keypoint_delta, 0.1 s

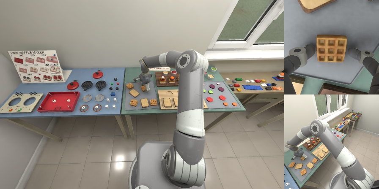R 23 753 665, -1 100 2, -35 -2 94, 63, tips 0 -44 169, 30 124 157, 0 42 171, -30 125 157. Base. Camera 778, 0 79 61, 100 0 0

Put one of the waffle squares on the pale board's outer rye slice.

R500502500499500504502500496t500500500i500500500m500500500r500500500 B500500500
